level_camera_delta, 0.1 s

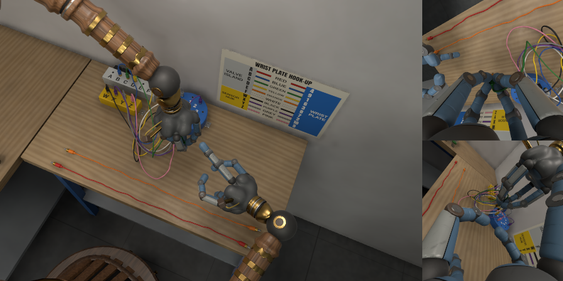R 37 1047 428, -70 26 66, 68 -2 73, 20, tips 0 -21 161, 144 0 160, 0 19 161, -143 0 160. L -42 1044 525, 15 98 -11, -99 15 -5, 7, tips 0 13 179, 14 -1 180, 0 -14 179, -13 0 179. Base. Camera 1243, 4 89 45, 100 -5 0

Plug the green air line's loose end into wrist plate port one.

R518508476491497488495t500501500i501500499m500498499r498500498 L496505535503495500493t500488493i481501489m500517490r515500491 B500500500
